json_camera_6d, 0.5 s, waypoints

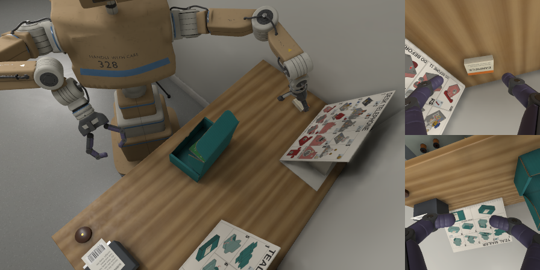R -299 58 791, 46 81 38, 84 -53 11, 44, tips 0 -31 130, 0 30 131. L 438 -157 1055, 39 24 89, -38 -84 39, 86, tips 0 52 146, 0 -51 147. Base. Camera 1755, 8 -46 -88
{"right": {"position": [-0.299, 0.058, 0.791], "rotation": [-0.285, -0.268, 0.920, 0.843, -0.527, 0.107], "gripper": 0.044, "thumb": [0.000, -0.031, 0.130], "index": [0.000, 0.030, 0.131]}, "left": {"position": [0.438, -0.157, 1.055], "rotation": [-0.837, 0.493, 0.237, -0.381, -0.837, 0.393], "gripper": 0.086, "thumb": [0.000, 0.052, 0.146], "index": [0.000, -0.051, 0.147]}, "base": [0.000, 0.000, 0.000]}

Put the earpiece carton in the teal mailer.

{"right": {"position": [-0.300, 0.059, 0.791], "rotation": [-0.284, -0.269, 0.920, 0.843, -0.527, 0.107], "gripper": 0.044, "thumb": [0.000, -0.031, 0.130], "index": [0.000, 0.030, 0.131]}, "left": {"position": [0.491, -0.192, 1.084], "rotation": [-0.766, 0.592, 0.252, -0.491, -0.791, 0.366], "gripper": 0.086, "thumb": [0.000, 0.052, 0.146], "index": [0.000, -0.051, 0.147]}, "base": [0.000, 0.000, 0.000]}
